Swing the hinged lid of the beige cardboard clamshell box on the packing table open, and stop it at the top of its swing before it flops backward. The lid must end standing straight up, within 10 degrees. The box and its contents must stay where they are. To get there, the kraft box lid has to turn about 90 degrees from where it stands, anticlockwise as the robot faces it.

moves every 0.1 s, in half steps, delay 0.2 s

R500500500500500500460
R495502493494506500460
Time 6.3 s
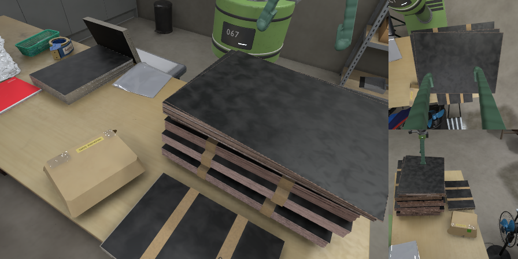C545 R557553373500600500587500450140e562443465

R485506484487514499460
R474506476477524498500
R463506466467534497500
R452504464463540496460
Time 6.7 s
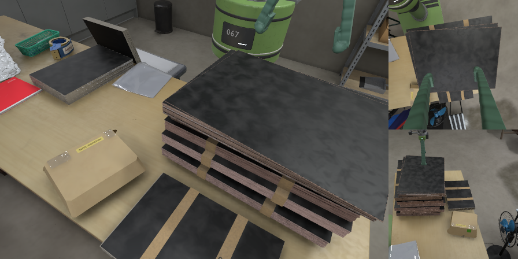C545 R554554369500600491581494441137e561441468

R443500464460544493460
R438496470460546493460
R434494480460546493460
R433494487463546493460
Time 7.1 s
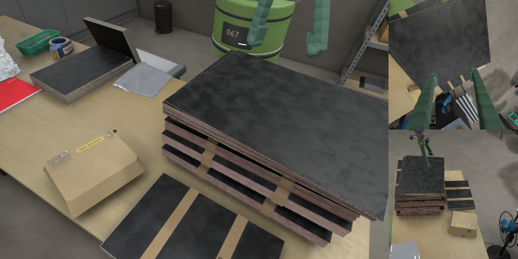C545 R542554361498593463557471423103e558436478

R430496496467544491460
R429498503468542490460
R430500511471540490460
R429504518471540490460
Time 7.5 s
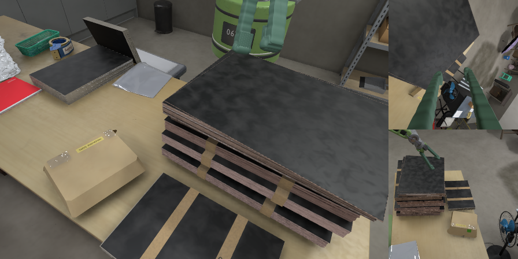C545 R529554359490583445530450419072e556433484

R426510524474538490464
R425516531475538488500
R420522540477538487500
R416530547477540487500
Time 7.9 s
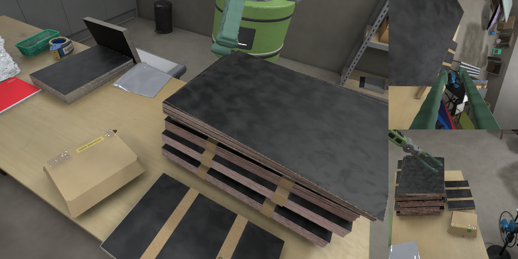C545 R512555364477570433498430428031e553432488

R417536551478540485500
R420544554480540487500
R423550557481540488500
R424560558482538487500
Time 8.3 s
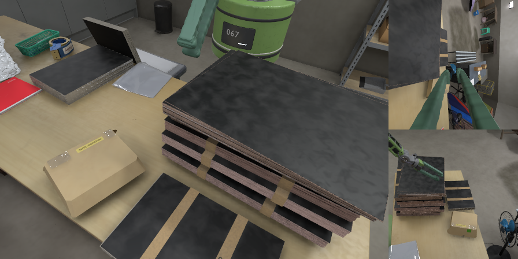C545 R494563375465562430470422446022e547434485

R426566560484538485500
R429570562484538485500
R432574562484536488500
R436580561484536488500
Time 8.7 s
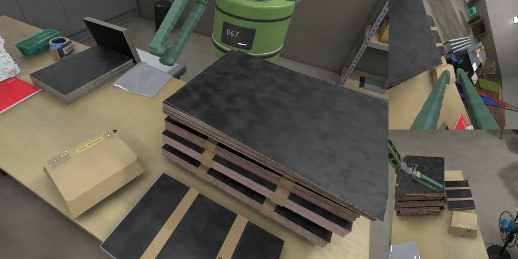C545 R477577388453558434448421468022e537441477

R439586558482536487500
R441590552482534487500
R442592548481534488500
R445598542477534490500
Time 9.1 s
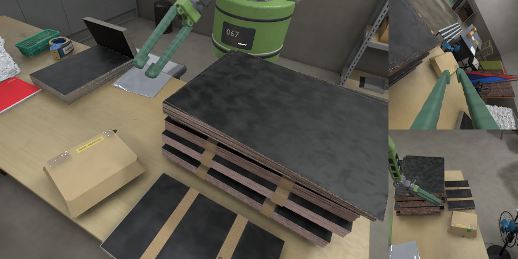C545 R463596400443556440434425494022e521455465

R450602536473532488500
R456606524468530490500
R462608511463528490500
R473604497460526490500
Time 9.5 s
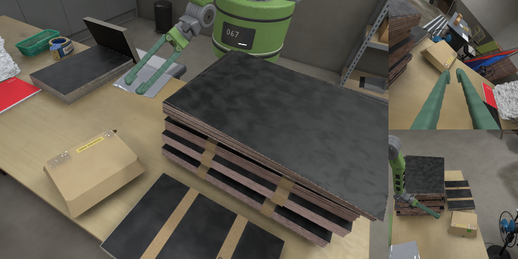C545 R453615408435551444429433521022e509473456

R484592485457520493500
R496572480463514496500
R503552479470508497500
R506532481480504498500
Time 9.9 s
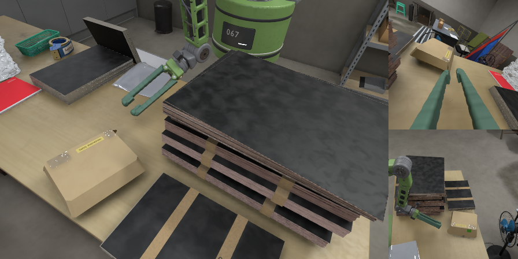C545 R448637407428538442431449551022e500506447

R505518488487502499500
R501506493
hold
hold
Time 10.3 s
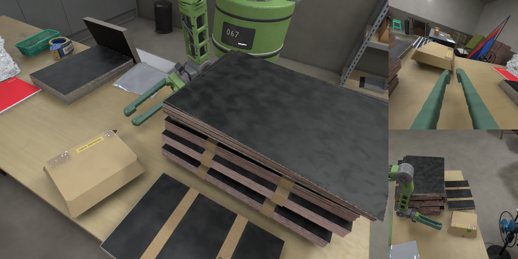C545 R449644403427531439432458560022e501522443

R500500500
hold
R493506496499500501500
R485516489497502503500
R477522484496504504500
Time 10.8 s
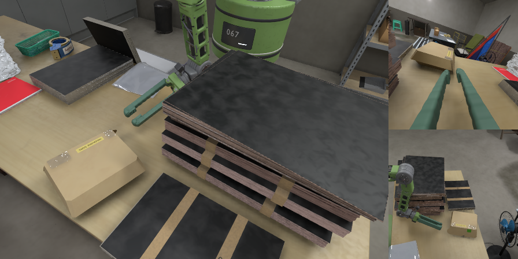C545 R448643403427531439432458560022e501522443

R472524480494504503500
R469520480494504503500
R471516481496504504500
R475514483496502504500
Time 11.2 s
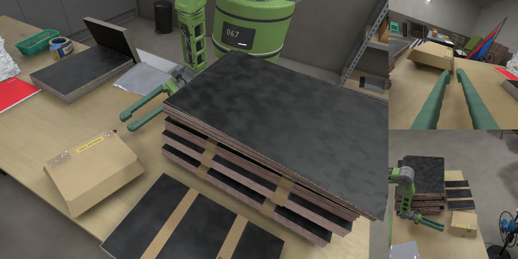C545 R443648399424526440435458564022e501531443

R478508482495498506500
R482506487496496504500
R487504491497498503500
R494502495499498501500
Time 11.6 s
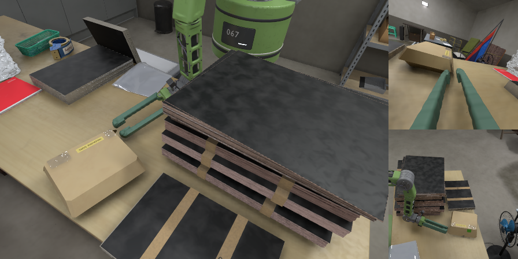C545 R437651395423521439437458565022e499537444

hold
hold
R500500500500500500478
hold
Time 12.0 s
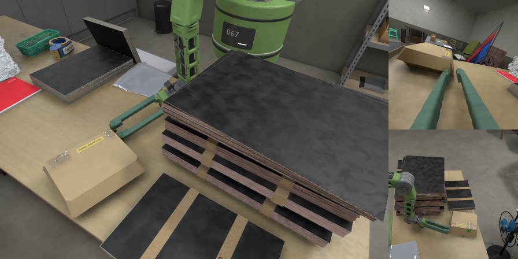C545 R436651394424519438437458565022e499539445

hold
hold
hold
hold
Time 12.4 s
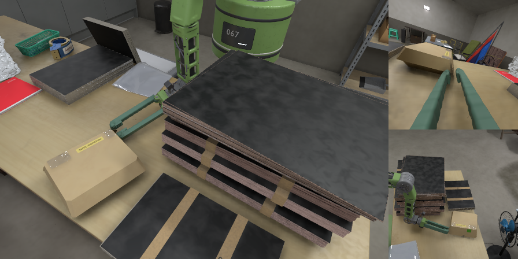C545 R436651394424519438437458565012e499539445

hold
hold
hold
hold
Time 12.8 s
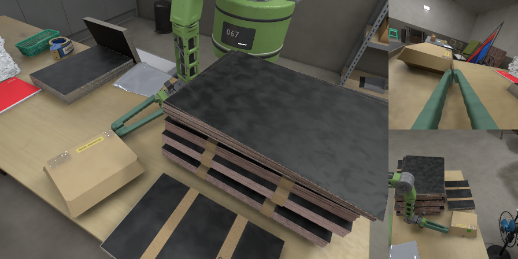C545 R436651394424519438437458565001e499539445

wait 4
R500500500500500500509
hold
R500496500
R500486500504500504500
R500474500512500511500
R503458497518500516500
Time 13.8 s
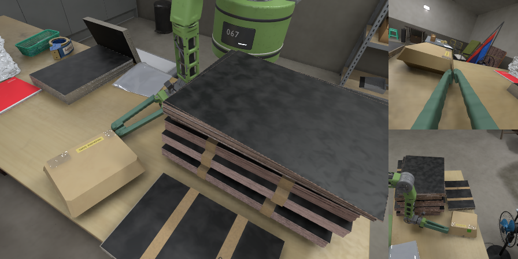C545 R436651394424519438437457565004e499537444

R505446494521500522500
R507442493521496527500
R505448491515494528500
R505464491509494522500
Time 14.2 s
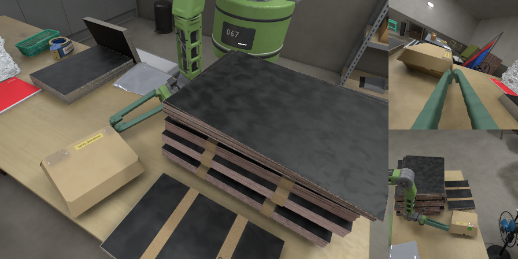C545 R437640393422516440444440557005e501530442

R505478494505494515500
R503490497
hold
hold
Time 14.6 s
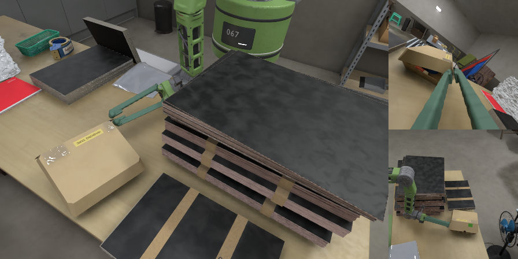C545 R438634392422510438451429550005e501529442

hold
R503490497502498507500
R505480494505494513500
R508472491506488520500
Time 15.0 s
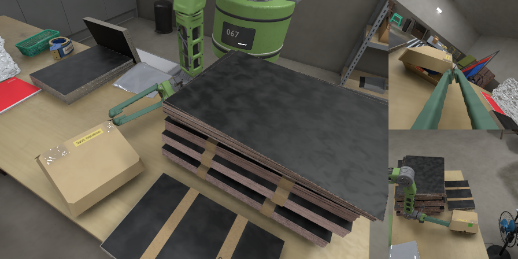C545 R438633392422509437451429550005e501529442

R511464488507484525500
R514462485508480527500
R516462482508478527500
R515464484508478527500
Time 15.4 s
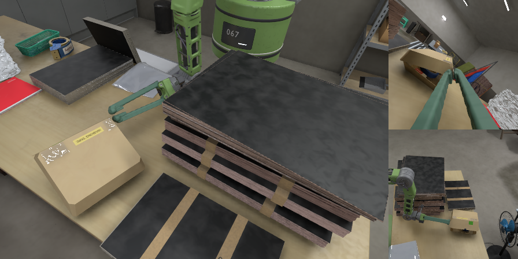C545 R440626389428500431459419542005e497529445

R515468484508476527500
R516468482507474525500
R518470481508474524500
R519472479509474522500
